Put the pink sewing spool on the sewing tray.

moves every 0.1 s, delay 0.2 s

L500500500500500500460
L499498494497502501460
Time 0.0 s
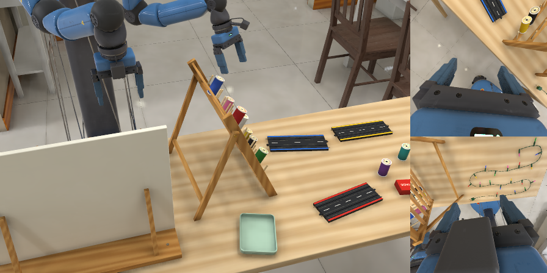C540 R444664482500600500405500469094e391631536 L526700581529592475434501425094e437666624

L498496484492505503460
L497495478488507504500
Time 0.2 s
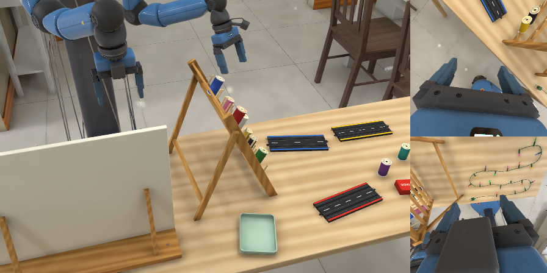C540 R444664482500600500405500469094e391631536 L525700580528592473433499426094e437666624

L496495475486508505460
L495495473486509505470
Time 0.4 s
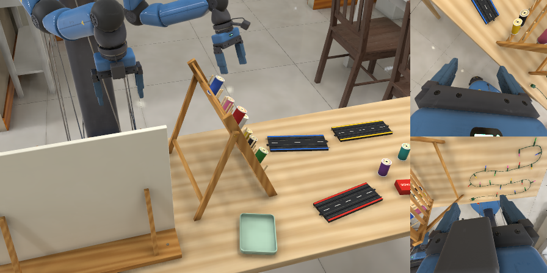C540 R444664482500600500405500469094e391631536 L525698575524590464429491430076e439666623

L495493473486509505500
L495493474486509505500
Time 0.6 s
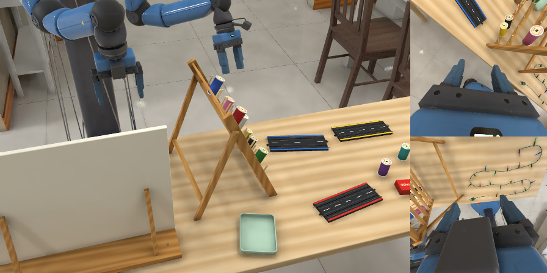C540 R444664482500600500405500469094e391631536 L524697569517587453425481436047e441666622

L495493474486508505500
L496493474486508505500
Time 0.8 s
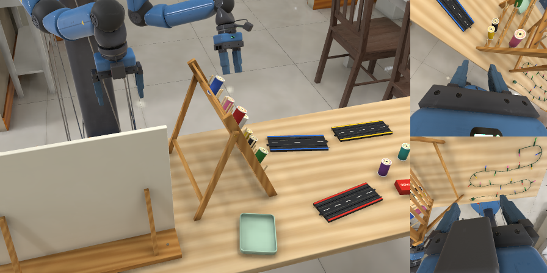C540 R444664482500600500405500469094e391631536 L523696563511582443422471444046e443666621

L495493475486509505500
L496492475486508505500
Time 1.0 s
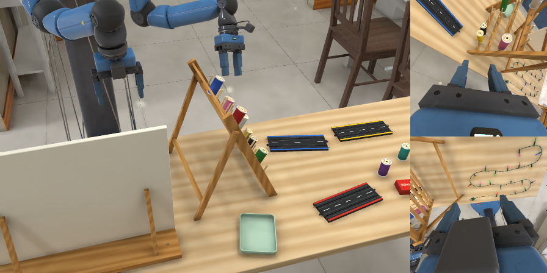C540 R444664482500600500405500469094e391631536 L522695557504575435420463452046e445666621

L496492475487507504500
L496493478491505503500
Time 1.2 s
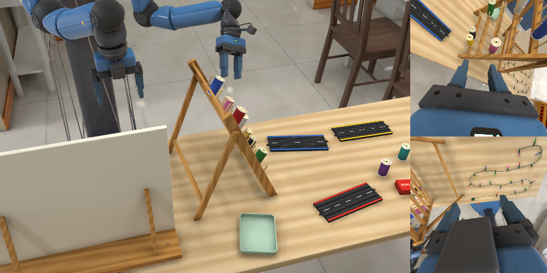C540 R444664482500600500405500469094e391631536 L521693551496568427419455462046e448666620

L496496484496503502500
L498498490
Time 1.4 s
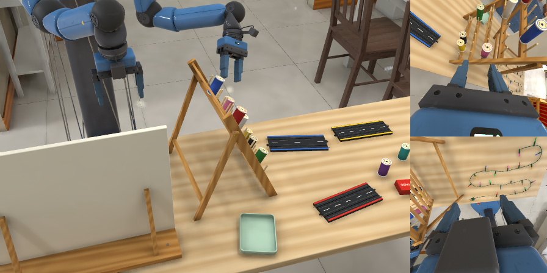C540 R444664482500600500405500469094e391631536 L520691546492562422419451469046e450666619

L500499496
hold
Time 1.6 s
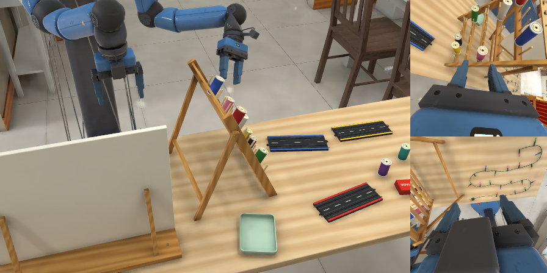C540 R444664482500600500405500469094e391631536 L520691544490562422419450470046e451666618

hold
hold
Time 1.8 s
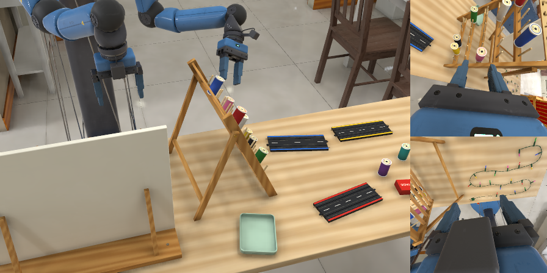C540 R444664482500600500405500469094e391631536 L520691543491562422419450470046e451666618

L498504490
L497510479
L496515472500500499500
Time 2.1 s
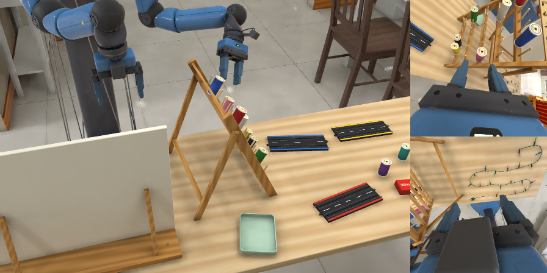C540 R444664482500600500405500469094e391631536 L520691543491562422419450470046e452666618

L497517471
L497516475
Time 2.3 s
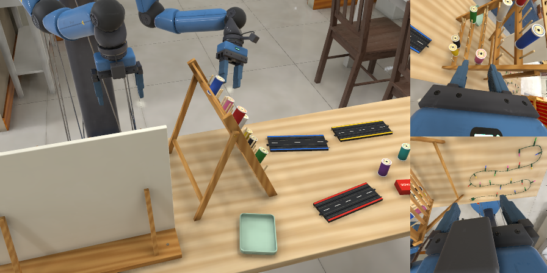C540 R444664482500600500405500469094e391631536 L519694537491562422419450470046e452666617

L498514481
L498511487
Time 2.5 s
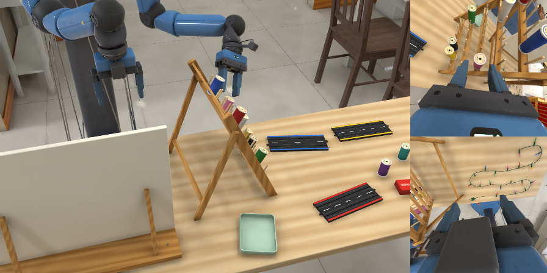C540 R444664482500600500405500469094e391631536 L518698531491562422418450470046e454665615

L499508490
L499504494
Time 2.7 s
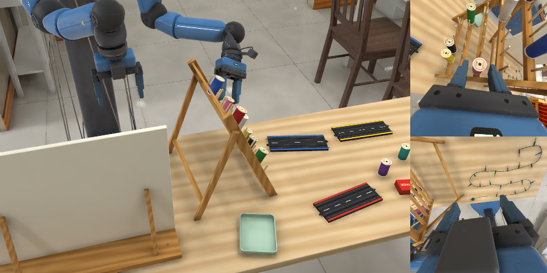C540 R444664482500600500405500469094e391631536 L518701527491562422418450470046e455665614

hold
hold
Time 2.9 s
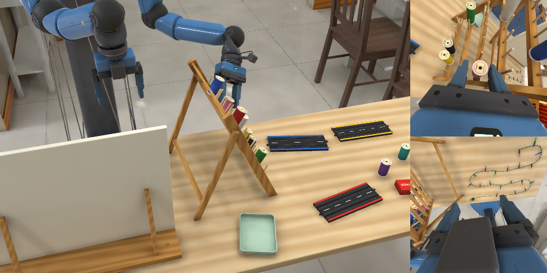C540 R444664482500600500405500469094e391631536 L518702525491562422418450470046e455665613

L499501500500500500460
L499500500500500500460
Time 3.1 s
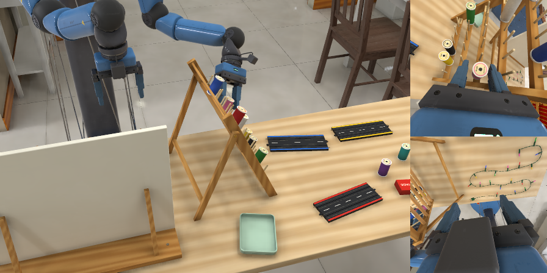C540 R444664482500600500405500469094e391631536 L518703525491562422418450470046e455665614

L499500500500500500460
L500500500500500500460
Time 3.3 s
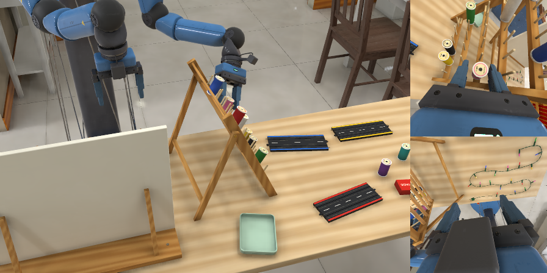C540 R444664482500600500405500469094e391631536 L517703525491562422419450470042e455665613

L500500501500500500490
L500503500500500500490
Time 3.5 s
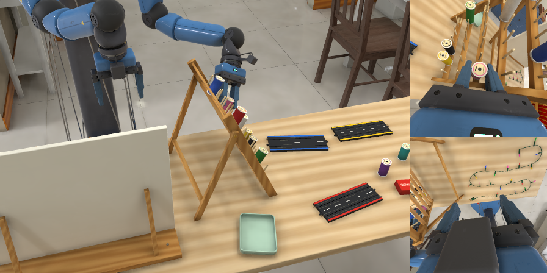C540 R444664482500600500405500469094e391631536 L517702525491561421419450470029e455665613

L500501500500500500490
L504494502501500500490
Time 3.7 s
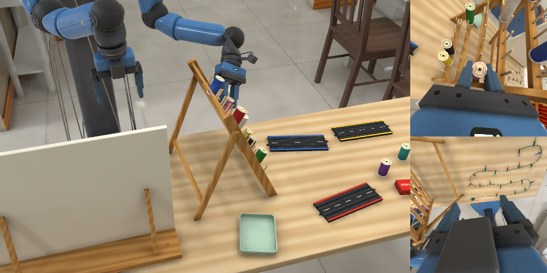C540 R444664482500600500405500469094e391631536 L517702525491561421419450471029e455665614

L509486503
L512478504
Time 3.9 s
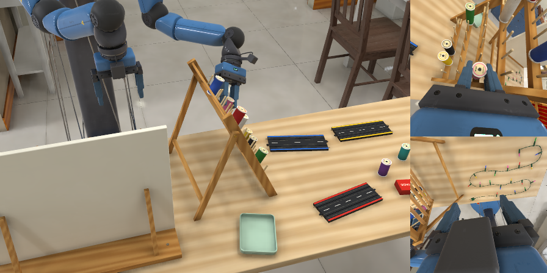C540 R444664482500600500405500469094e391631536 L518701525491561422419450470029e455665613

L513476505
R500499501 L518477504500500499500
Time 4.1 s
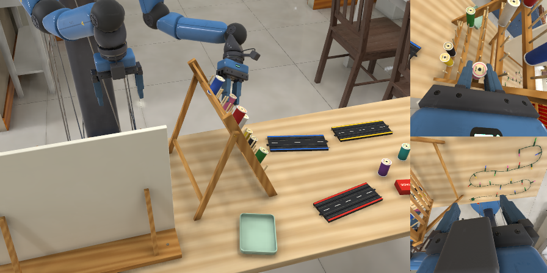C540 R444664482500600500405500469094e391631536 L520697526491562422419450470029e457665613

L522480502500502497500
L528486499501505493500
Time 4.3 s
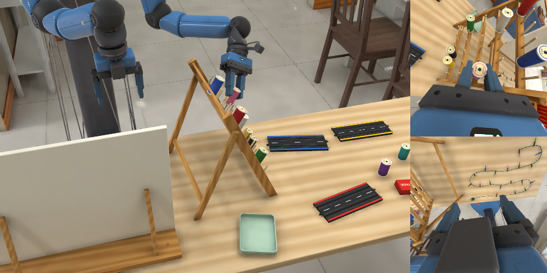C540 R444664482500600500405500469094e391631536 L524692527491562422418451470029e460664612

L534493496502507488500
L537496494503509485500
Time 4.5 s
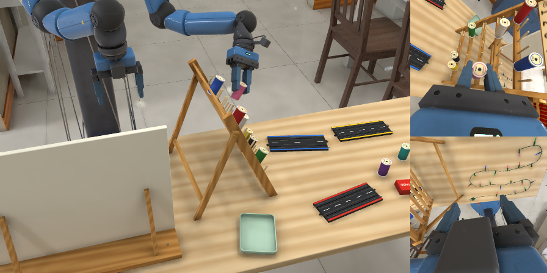C540 R444664482500600500405500469094e391631536 L530689527492563422415455473029e465663609

L537497494503509485500
L536497495503509485500
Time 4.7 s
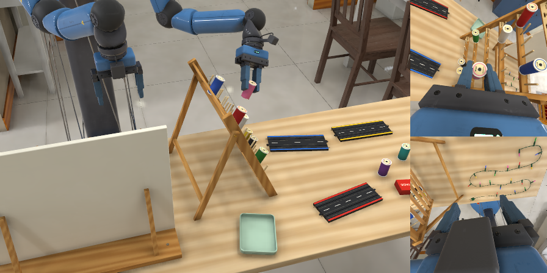C540 R444664482500600500405500469094e391631536 L539688525493565424409465478029e472660606

L536497496503508485500
L535496495502508486500
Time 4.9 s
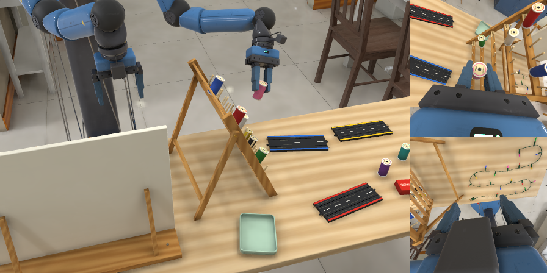C540 R444664482500600500405500469094e391631536 L547687524495567426404476484029e478657603

L533497495502508487500
L527497496502507489500
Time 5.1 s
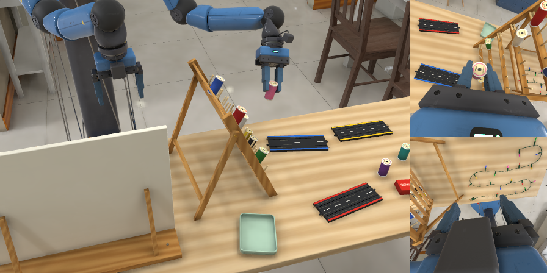C540 R444664482500600500405500469094e391631536 L555687523498569427401487490029e484653601

L520498497502505491500
L510499499501502495500
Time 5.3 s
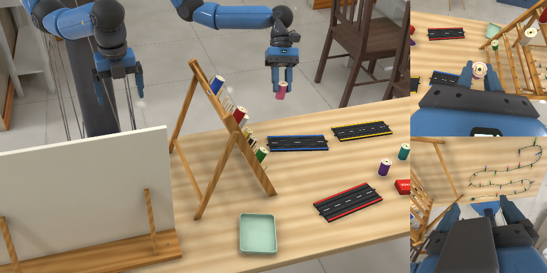C540 R444664482500600500405500469094e391631536 L561686522500570429400496496029e489650599

hold
L499499501
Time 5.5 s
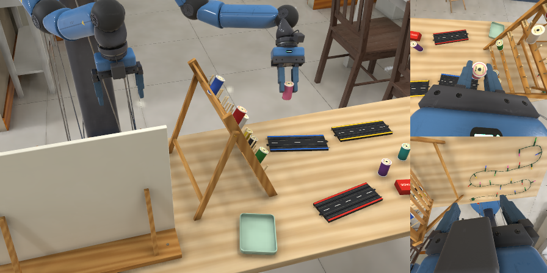C540 R444664482500600500405500469094e391631536 L564686522501571429400500498029e491649598

hold
L500499500
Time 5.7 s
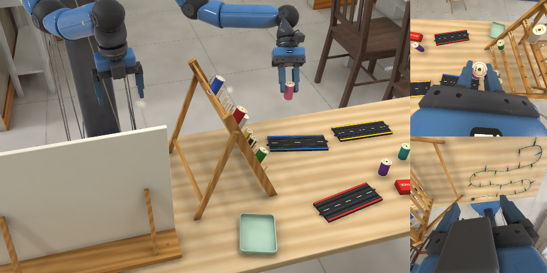C540 R444664482500600500405500469094e391631536 L564686522502571429400500498029e491649598

hold
B500501499
B499503497
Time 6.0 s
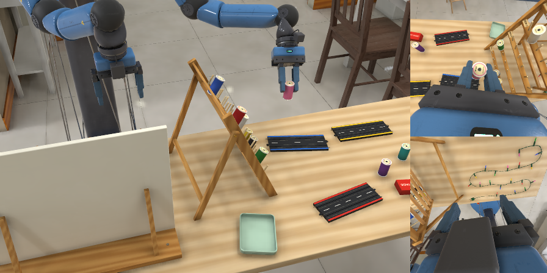C540 R444664482500600500405500469094e391631536 L564686522502571429400500498029e491649598

B498506494
B497510490
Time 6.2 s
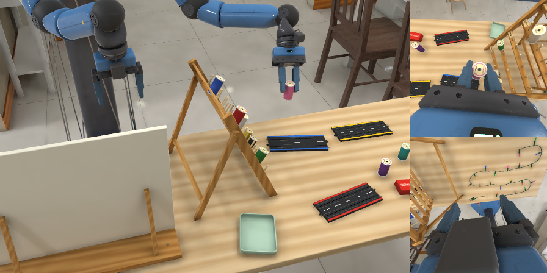C540 R444664482500600500405500469094e391631537 L564686521501571429400500498029e491649598

B496514486
B495517483
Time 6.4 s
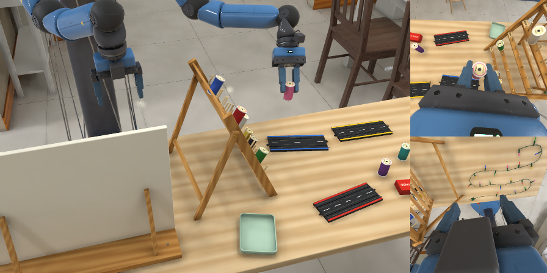C540 R444664482500600500405500470094e392631538 L564686520501571429400500499029e493649598

B494520480
B493524477
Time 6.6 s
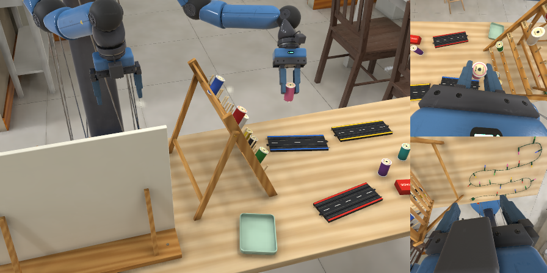C540 R443664483500600500404500472094e392631540 L564686518499571429400500502029e495649597

B493527473
B492529471
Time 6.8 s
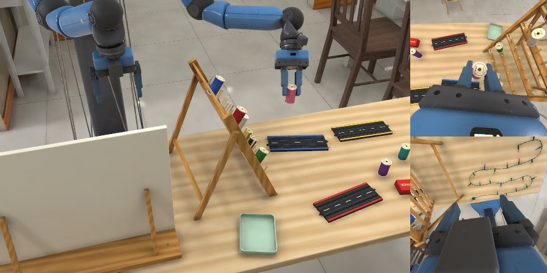C540 R443664484500600500403500475094e394631543 L565686515497571429400500505029e499649596

B491532468
B491535465
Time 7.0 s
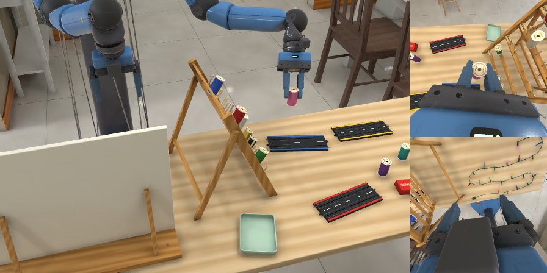C540 R442664485500600500402500480094e396631546 L565686511494571429400500509029e503649595

B491537463
B490539461
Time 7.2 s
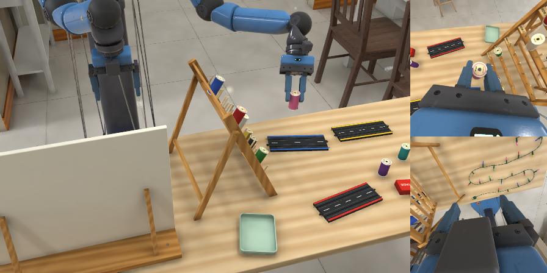C540 R441664487500600500401500485094e398631550 L565686506490571430401500514029e508649593

B489542459
B489544457
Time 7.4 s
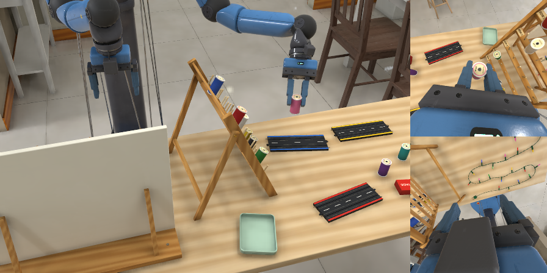C540 R440664489500600500400500490094e401631554 L566686501486571431402500520029e513649590

B488545456
B488546454
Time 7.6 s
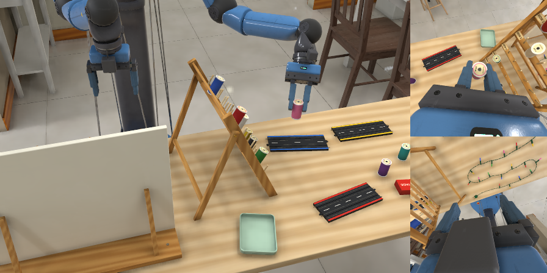C540 R440664490500600500400500497094e405631559 L566686494481571432404500526029e519649588

B488547453
B488548452
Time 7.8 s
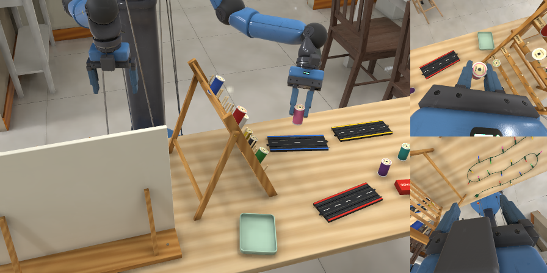C540 R439664493500600500400500504094e409631563 L565686488477571433406500533029e525649584

B487549451
B488549451
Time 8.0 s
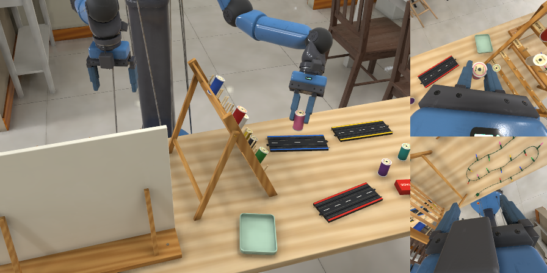C540 R439664495500600500401500511094e414631568 L564686481472571435408500540029e531649580

B488550451
B487549452
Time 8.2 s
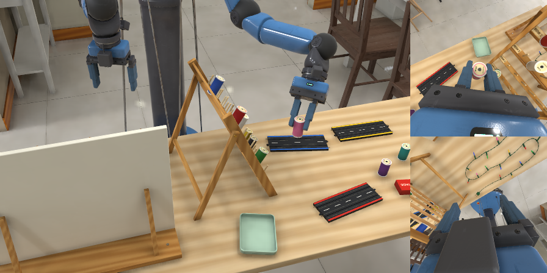C540 R438664498500600500402500519094e419631572 L562686474467571437412500547029e537649575

B487549452
B488548452
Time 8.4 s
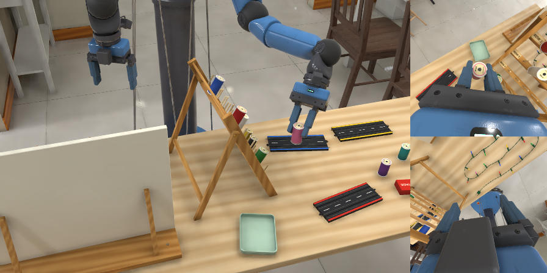C540 R438664500500600500403500526094e425631575 L559686467462571440415500553029e542649570

B488548452
B488546454
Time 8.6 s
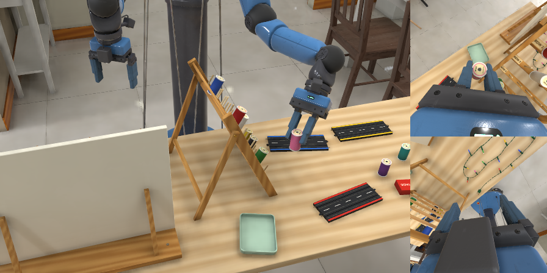C540 R438664503500600500406500533094e430631579 L557686461458570443420500560029e547649564

B488545456
B489543457
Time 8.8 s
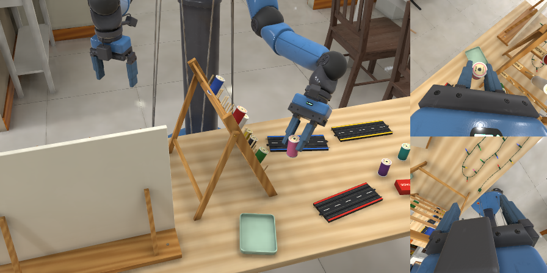C540 R438664505500600500408500540094e436631581 L553686454454571446424500565029e551649558

B489541459
B490539461
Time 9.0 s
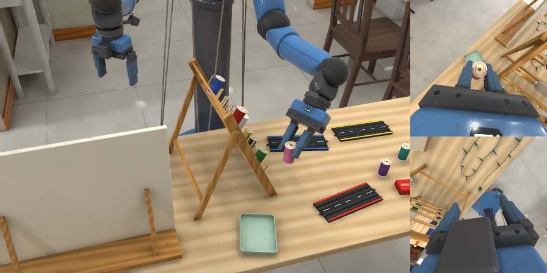C540 R439664507500600500411500546094e442631584 L550686449450571450429500570029e555649553

B490537463
B491535465
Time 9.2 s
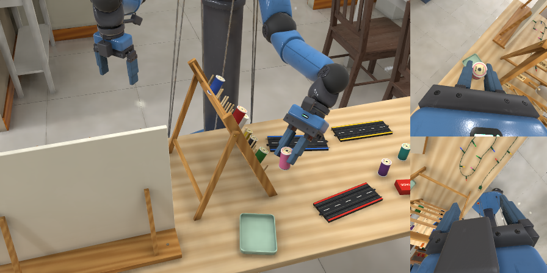C540 R439664509500600500414500552094e447631585 L547686444447571453433500575029e558649548

B491532468
B492529471
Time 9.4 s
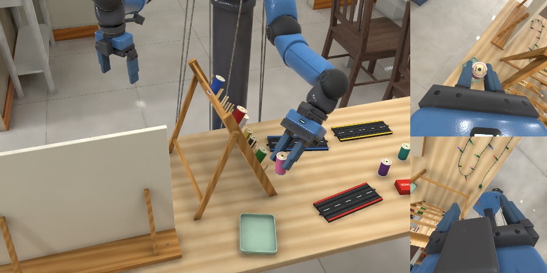C540 R439664511500600500418500557094e451631586 L543686440445571456438500578029e560649543

B493526474
B494523477
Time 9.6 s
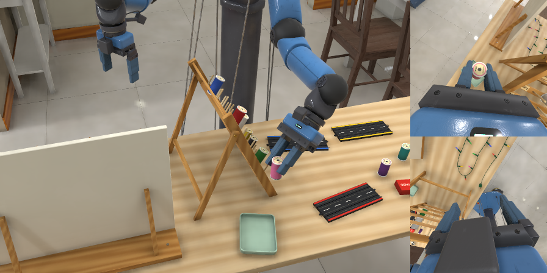C540 R440664512500600500420500560094e455631587 L540686436442571459442500581029e562649539

B494520480
B495517483
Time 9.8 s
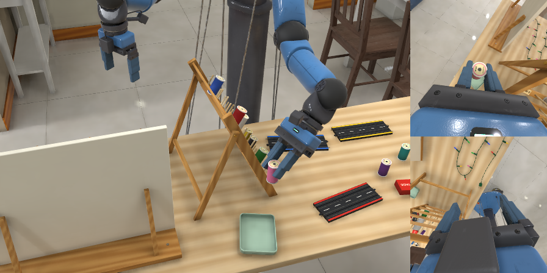C540 R440664514500600500423500564094e458631588 L538686434441570461445500583029e563649535

B496514486
B497510490
